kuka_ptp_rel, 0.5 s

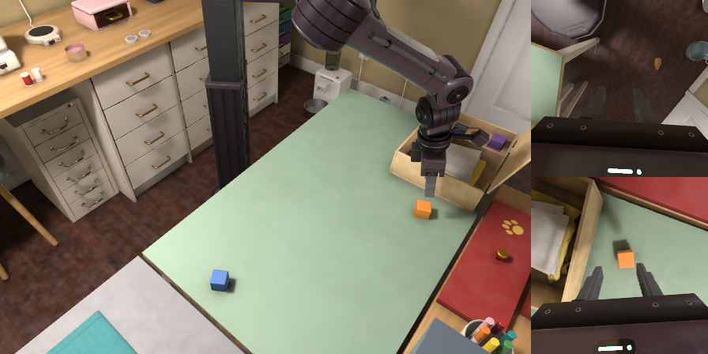R joints 74 77 -106 96 -48 -12 -62, 442 -436 100, 20 -4 -98, -21 -98 0, 51. L joints 73 74 -91 125 -75 -15 120, 361 280 187, 6 -2 -100, 33 95 0, 41. Torso joints 857. Base. Camera 112 -1084 759, -7 69 -72, 100 9 -1

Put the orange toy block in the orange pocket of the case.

R: PTP_REL {A1 -1.77, A2 -3.51, A3 -5.01, A4 -5.68, A5 7.05, A6 1.87, A7 -1.50}
L: PTP_REL {A1 -0.02, A2 0.03, A3 -0.01, A4 0.06, A5 0.02, A6 -0.04, A7 0.02}
